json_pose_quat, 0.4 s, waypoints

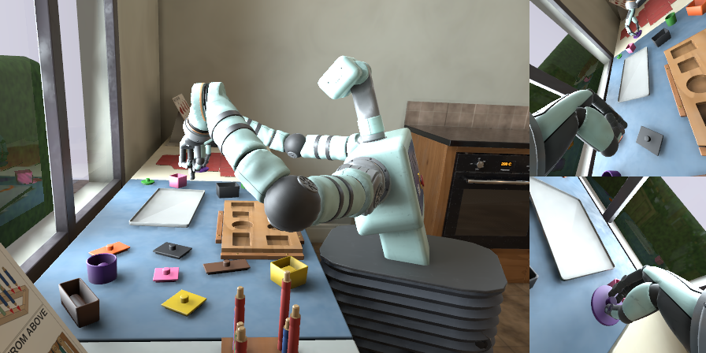R 750 -151 886, 0 0 -100, 69 73 0, 11, tips 13 28 104, 20 52 105, 5 52 105. L 476 354 1001, 0 0 -100, -87 49 0, 0, tips 18 -37 68, 14 -41 105, 5 -37 63. Base. Camera 2 1119 1247, 35 -90 -26, -93 -37 5
{"right": {"position": [0.750, -0.151, 0.886], "rotation": [0.001, -0.369, -0.929, -0.002], "gripper": 0.011, "thumb": [0.013, 0.028, 0.104], "index": [0.020, 0.052, 0.105], "middle": [0.005, 0.052, 0.105]}, "left": {"position": [0.476, 0.354, 1.001], "rotation": [0.001, 0.503, -0.864, -0.001], "gripper": 0.000, "thumb": [0.018, -0.037, 0.068], "index": [0.014, -0.041, 0.105], "middle": [0.005, -0.037, 0.063]}, "base": [0.000, 0.000, 0.000]}

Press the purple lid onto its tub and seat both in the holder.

{"right": {"position": [0.750, -0.149, 0.889], "rotation": [0.001, -0.371, -0.928, -0.004], "gripper": 0.008, "thumb": [0.013, 0.030, 0.104], "index": [0.020, 0.050, 0.105], "middle": [0.005, 0.050, 0.105]}, "left": {"index": [0.014, -0.041, 0.104]}}
